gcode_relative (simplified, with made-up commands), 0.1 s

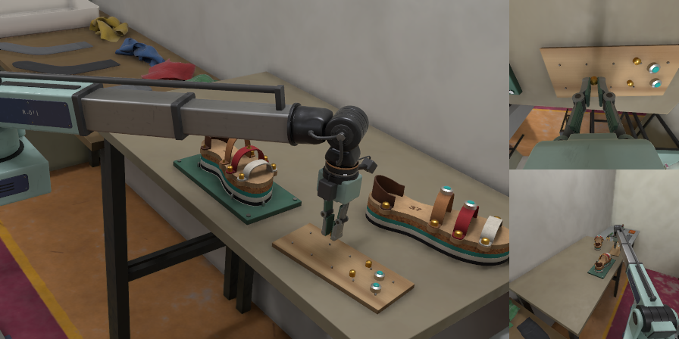R 497 -756 66, 0 -1 -100, 14 -99 1, 11. Base. Camera -331 -1505 795, 56 68 -48, 80 -60 7

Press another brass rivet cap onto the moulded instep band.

G91 G1 X-2.9 Y20.7 Z7.3 A0.0 B-0.1 C-0.7 S0.0
